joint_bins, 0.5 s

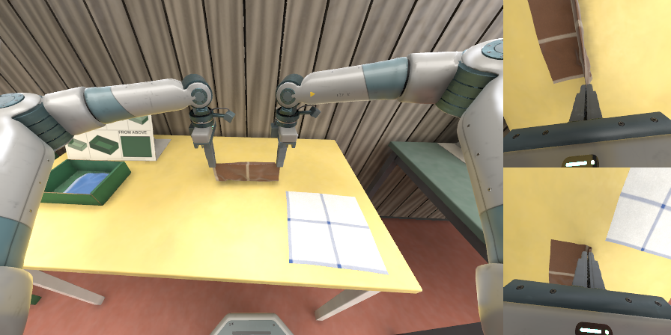R joints 112 26 -111 99 -74 76 -23, 619 -106 104, 5 0 -100, -100 -1 -5, 2. L joints 99 33 -92 101 96 -91 -22, 617 145 104, 5 1 -100, -100 -1 -5, 2. Torso joints 554. Base. Head 0 41. Camera 140 0 506, 75 0 -66, 0 -100 0

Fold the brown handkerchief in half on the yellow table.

126 129 120 141 91 109 150 8 123 132 123 143 91 145 141 7 128 128 128 128 128 128
